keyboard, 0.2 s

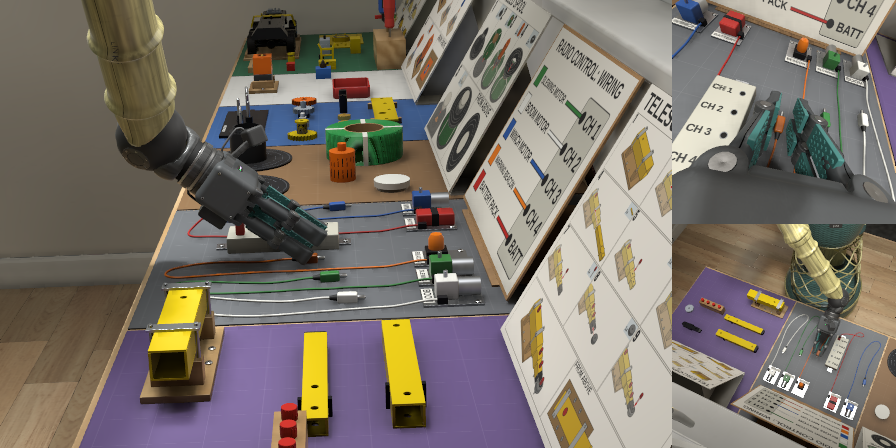R -58 458 1349, 79 61 2, 2 0 -100, 19. Camera 493, -1 31 95, 100 4 0

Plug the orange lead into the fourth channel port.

> f1 x19
